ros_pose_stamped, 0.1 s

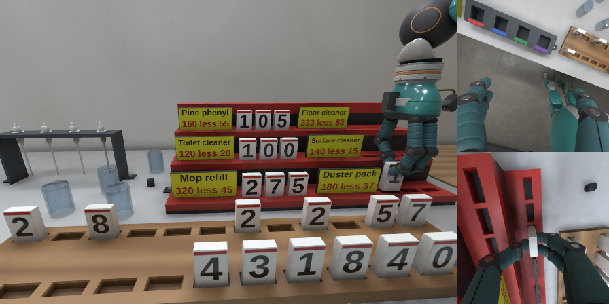R 416 -454 73, -5 4 -100, -94 33 6, 7, tips 0 -12 145, 12 12 146, -12 12 146. L 361 320 295, 0 0 -100, 0 -100 0, 126, tips 0 75 145, 12 -74 147, -12 -74 147. Base. Head -21 18. Camera 195 -34 216, 89 -34 -31, -36 -93 0
right_pose: {position: {x: 0.4161, y: -0.4539, z: 0.0728}, orientation: {x: 0.578, y: -0.815, z: -0.029, w: 0.007}}
right_gripper: {position: 0.0070}
right_thumb: {thumb_x: 0.0000, thumb_y: -0.0121, thumb_z: 0.1448}
right_index: {index_x: 0.0115, index_y: 0.0118, index_z: 0.1463}
right_middle: {middle_x: -0.0115, middle_y: 0.0122, middle_z: 0.1463}
left_pose: {position: {x: 0.3613, y: 0.3200, z: 0.2951}, orientation: {x: -1.000, y: 0.000, z: -0.002, w: 0.001}}
left_gripper: {position: 0.1261}
left_thumb: {thumb_x: 0.0000, thumb_y: 0.0751, thumb_z: 0.1454}
left_index: {index_x: 0.0115, index_y: -0.0741, index_z: 0.1465}
left_middle: {middle_x: -0.0115, middle_y: -0.0741, middle_z: 0.1465}
base: {forward: 0.0000, left: 0.0000, turn_left: 0.000}
head: {pan: -0.367, tilt: 0.314}

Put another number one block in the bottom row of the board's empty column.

right_pose: {position: {x: 0.4160, y: -0.4541, z: 0.0642}, orientation: {x: 0.578, y: -0.815, z: -0.028, w: 0.008}}
right_gripper: {position: 0.0000}
right_thumb: {thumb_x: 0.0000, thumb_y: -0.0003, thumb_z: 0.1394}
right_index: {index_x: 0.0115, index_y: 0.0023, index_z: 0.1428}
right_middle: {middle_x: -0.0115, middle_y: 0.0042, middle_z: 0.1430}
left_pose: {position: {x: 0.3612, y: 0.3201, z: 0.2951}, orientation: {x: -1.000, y: 0.000, z: -0.002, w: 0.001}}
base: {forward: 0.0001, left: 0.0000, turn_left: 0.000}
